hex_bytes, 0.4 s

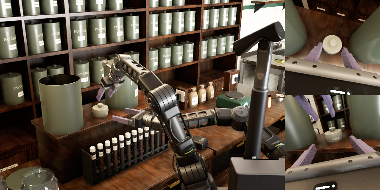R -112 617 1451, -86 1 51, 51 0 86, 104. L -197 529 1486, -41 79 46, 74 -1 67, 59. Camera 907, 0 33 94, 100 0 0

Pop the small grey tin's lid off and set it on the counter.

8008008008008008000DF82681999E808813807819
